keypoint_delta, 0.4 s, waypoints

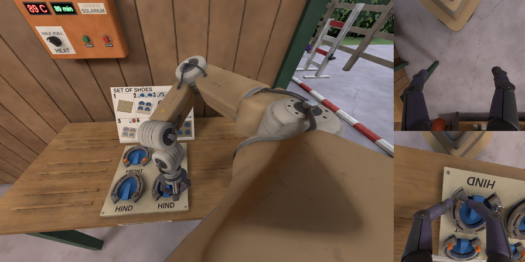R -78 554 235, 0 100 0, -98 0 -19, 25, tips 0 -21 146, 0 20 146. L -413 514 -183, 0 100 0, 10 0 -100, 126, tips 0 74 147, 0 -73 147. Base. Head -56 44. Camera 611, 0 70 72, 100 0 0

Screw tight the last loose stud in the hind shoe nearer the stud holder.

R500498501474501527526501472t500500500i500500500 L500500500500500500500500500t500500500i500500500 B500500500
